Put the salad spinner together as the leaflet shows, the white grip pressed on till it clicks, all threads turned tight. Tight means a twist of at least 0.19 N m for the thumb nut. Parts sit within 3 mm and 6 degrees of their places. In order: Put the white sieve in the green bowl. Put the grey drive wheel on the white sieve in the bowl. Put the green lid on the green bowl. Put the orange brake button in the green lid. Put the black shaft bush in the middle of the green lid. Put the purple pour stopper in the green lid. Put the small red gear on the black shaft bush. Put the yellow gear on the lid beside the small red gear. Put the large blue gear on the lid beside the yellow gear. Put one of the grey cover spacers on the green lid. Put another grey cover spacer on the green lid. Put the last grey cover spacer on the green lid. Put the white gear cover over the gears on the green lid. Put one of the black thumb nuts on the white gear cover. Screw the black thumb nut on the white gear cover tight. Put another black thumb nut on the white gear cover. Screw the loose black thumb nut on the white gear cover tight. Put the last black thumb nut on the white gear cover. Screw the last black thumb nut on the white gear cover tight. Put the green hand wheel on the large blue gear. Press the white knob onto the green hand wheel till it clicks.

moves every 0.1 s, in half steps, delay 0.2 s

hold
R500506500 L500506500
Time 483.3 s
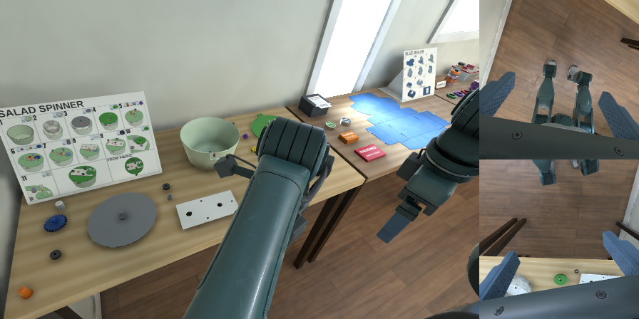C543 R578589312500600499426500433110e640549353 L517596300500600501575499566110e491555230

R500520500e500518500 L500520500e500518500
R500534500e500536500 L500534500e500534500
R500536500e500540498 L500536500e502540500
R500526500e500530498 L500526500e502530500
hold
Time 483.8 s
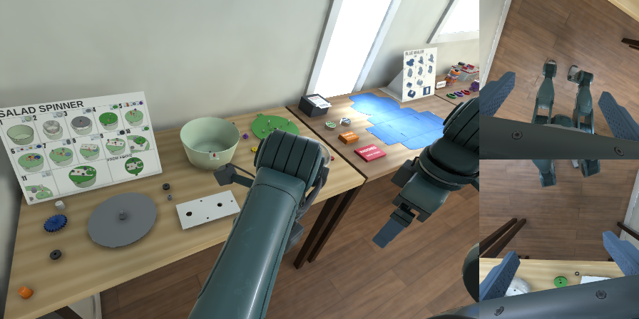C543 R578593312500600499426500433110e640552354 L517600300500600501575499566110e491559230

hold
hold
hold
hold
B503498500
B511495500
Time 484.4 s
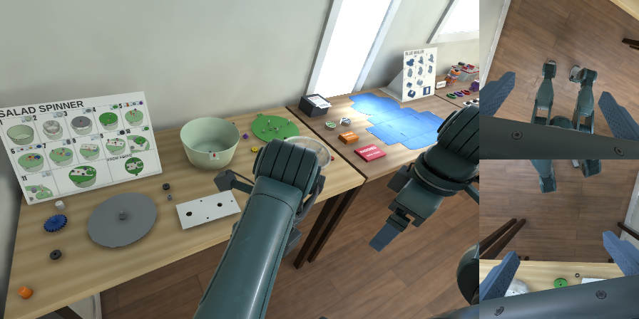C543 R578596312500600499426500433110e640556353 L517603300500600501575499566110e492563230

B521489499
B531484499
B539479499
B547476499
B553473498
